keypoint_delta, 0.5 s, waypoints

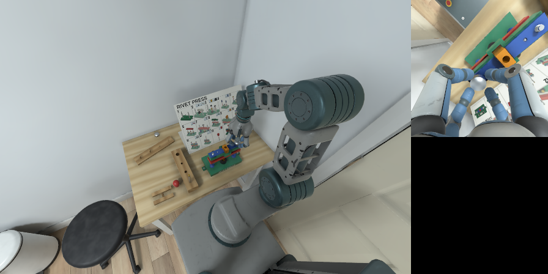R 159 625 464, 0 100 0, -45 0 89, 37, tips 0 -28 157, 27 0 157, 0 28 158, -28 0 157. Base. Head -28 52. Camera 794, 0 79 62, 100 0 0

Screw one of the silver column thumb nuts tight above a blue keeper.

R496500486501500504498500492t500501500i501500500m500500500r502500500 B500500500 E501500
